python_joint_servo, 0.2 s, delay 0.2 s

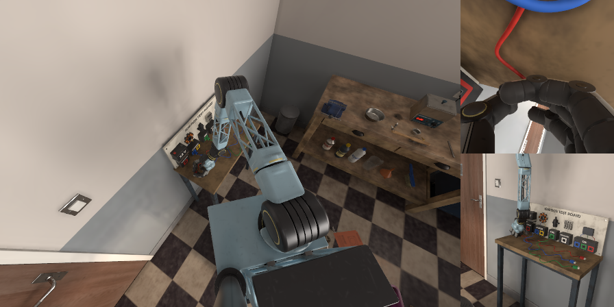R joints -6 80 7 98 -99 -33 -113, 569 299 22, -14 63 -77, -79 -53 -30, 11, tips 0 -31 180, 30 -25 126, 0 4 170, -30 -2 168. Torso joints 853. Base. Head -13 58. Camera 8 189 1139, 51 -12 -85, -22 -98 0
arm.servo_j([-0.110, 1.392, 0.129, 1.716, -1.722, -0.574, -1.966])
arm.gripper.move(0.011)
arm.move_thumb(0.000, -0.031, 0.180)
arm.move_index(0.030, -0.025, 0.126)
arm.move_middle(0.000, 0.004, 0.170)
arm.move_ring(-0.030, -0.002, 0.168)
torso.move(0.853)
base.move(0.000, 0.000, 0.000)
head.move(-0.222, 1.021)

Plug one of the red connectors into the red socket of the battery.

arm.servo_j([0.005, 1.333, 0.241, 1.873, -1.404, -0.469, -2.185])
arm.gripper.move(0.000)
arm.move_thumb(0.000, -0.014, 0.175)
arm.move_middle(0.000, -0.013, 0.161)
arm.move_ring(-0.030, -0.002, 0.169)
